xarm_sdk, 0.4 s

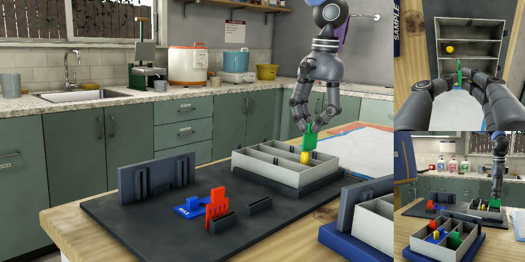R 990 -10 147, -1 7 -100, -30 95 7, 2, tips 0 -12 176, 15 12 178, -15 13 178. Camera 415 -683 333, 35 90 -25, 93 -36 2
arm.set_servo_cartesian([989.6, -10.4, 146.8, 176.2, 0.4, -162.8])
arm.set_gripper_position(11)
arm.move_thumb(0.0, -12.2, 176.4)
arm.move_index(15.2, 11.7, 178.0)
arm.move_middle(-15.2, 12.7, 177.9)

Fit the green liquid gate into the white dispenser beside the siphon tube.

arm.set_servo_cartesian([990.4, -11.5, 139.2, 175.2, 0.7, -161.8])
arm.set_gripper_position(0)
arm.move_thumb(0.0, 7.0, 166.8)
arm.move_index(15.2, -4.2, 171.3)
arm.move_middle(-15.2, -2.2, 171.4)
